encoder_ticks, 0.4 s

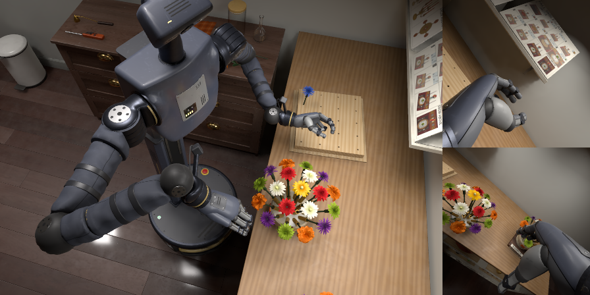R joints 91 70 -67 128 -93 77 -150, 442 -221 1238, 0 -1 -100, 87 49 0, 96, tips 15 -12 123, 21 106 124, 4 106 125, -13 107 122, -28 104 102. L joints -23 41 -16 118 107 52 15, 471 338 1043, 96 -28 6, -28 -96 -2, 28, tips 15 -26 125, 23 -68 125, 6 -68 125, -10 -40 66, -21 -40 59. Torso joints 818. Base. Camera 649 -461 2076, -36 40 -84, 76 66 -1
3085,2846,1291,3507,993,2924,343,96,15,-12,123,21,106,124,4,106,125,-13,107,122,-28,104,102,1786,2516,1862,3393,3261,2642,2223,28,15,-26,125,23,-68,125,6,-68,125,-10,-40,66,-21,-40,59,818,0,0,2048

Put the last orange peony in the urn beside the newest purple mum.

3085,2846,1291,3507,993,2924,342,96,15,-12,123,21,106,124,4,106,125,-13,107,122,-28,104,102,1789,2514,1863,3391,3264,2645,2219,27,15,-26,125,23,-68,125,6,-68,126,-10,-40,65,-21,-40,59,818,0,0,2048
